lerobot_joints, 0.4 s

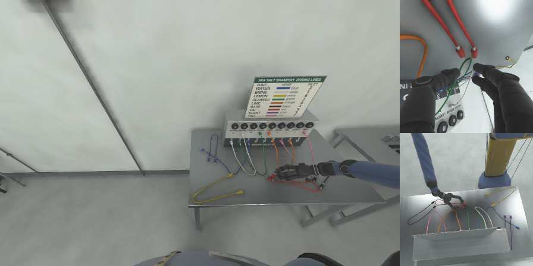R joints 69 81 -114 90 -13 40 -27, 613 -556 926, 30 74 -60, -78 55 29, 26, tips 0 -25 176, 15 23 178, -15 24 178. Torso joints 925. Base. Camera 137 -13 1746, 73 -1 -68, -1 -100 -1
{"j1.pos": 69.3, "j2.pos": 80.7, "j3.pos": -114.2, "j4.pos": 90.1, "j5.pos": -13.0, "j6.pos": 40.0, "j7.pos": -26.6, "grip.pos": 17, "thumb_x.pos": 0.0, "thumb_y.pos": -24.7, "thumb_z.pos": 176.5, "index_x.pos": 15.2, "index_y.pos": 23.5, "index_z.pos": 178.4, "middle_x.pos": -15.2, "middle_y.pos": 24.0, "middle_z.pos": 178.2, "t1.pos": 924.7, "forward.pos": 0.0, "left.pos": 0.0, "turn_left.pos": 0.0}

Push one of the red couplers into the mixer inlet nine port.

{"j1.pos": 67.4, "j2.pos": 77.9, "j3.pos": -116.6, "j4.pos": 86.3, "j5.pos": -6.6, "j6.pos": 43.4, "j7.pos": -24.7, "grip.pos": 17, "thumb_x.pos": 0.0, "thumb_y.pos": -24.6, "thumb_z.pos": 176.4, "index_x.pos": 15.2, "index_y.pos": 24.2, "index_z.pos": 178.6, "middle_x.pos": -15.2, "middle_y.pos": 23.0, "middle_z.pos": 178.2, "t1.pos": 924.5, "forward.pos": -0.1, "left.pos": 0.0, "turn_left.pos": 0.0}
